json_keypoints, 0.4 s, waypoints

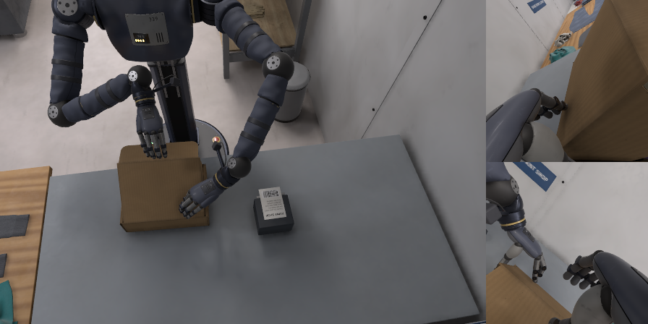R 489 27 255, 39 6 -92, 90 18 40, 57, tips 15 11 124, 21 83 125, 4 83 125, -13 83 121, -27 86 109. L 617 122 111, 1 -22 -98, -42 89 -20, 92, tips 15 7 125, 21 -100 126, 4 -101 125, -13 -102 122, -28 -101 104. Base. Camera 1089 205 1196, -49 7 -87, 9 100 3
{"right": {"points": [441.5, 20.0, 365.5, 454.0, 20.5, 240.0, 523.6, 34.4, 270.9], "thumb": [14.9, 10.5, 124.3], "index": [20.9, 83.3, 125.3], "middle": [4.0, 82.7, 125.3], "ring": [-12.7, 83.2, 121.4], "little": [-27.0, 85.7, 108.9]}, "left": {"points": [616.1, 147.8, 228.3, 593.5, 171.3, 99.9, 640.3, 71.7, 122.5], "thumb": [15.0, 7.0, 124.6], "index": [20.9, -99.7, 126.0], "middle": [3.8, -101.2, 125.3], "ring": [-12.6, -101.6, 121.7], "little": [-27.6, -100.8, 104.0]}, "base": [0.0, 0.0, 0.000]}

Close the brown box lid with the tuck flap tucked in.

{"right": {"points": [447.8, 64.5, 346.4, 449.6, 57.0, 220.6, 521.2, 73.0, 244.3], "thumb": [15.0, 10.6, 124.4], "middle": [4.1, 82.9, 124.8], "ring": [-12.7, 83.3, 121.4]}, "left": {"points": [615.2, 147.5, 224.8, 591.8, 173.4, 96.6, 638.8, 71.6, 118.2], "thumb": [15.0, 7.1, 124.6], "index": [22.9, -102.2, 124.0], "middle": [3.8, -101.3, 125.3], "ring": [-12.5, -101.2, 121.7], "little": [-27.5, -100.8, 104.0]}}
